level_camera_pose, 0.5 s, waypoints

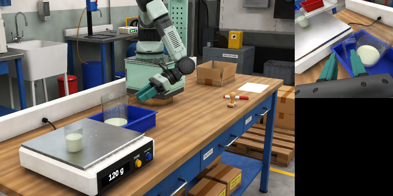R -31 406 1338, -82 49 -32, -38 -3 92, 32. Camera 574, 0 29 96, 100 1 0
R492602584418549468462497592032

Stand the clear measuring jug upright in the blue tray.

R493601584418548468461496592032
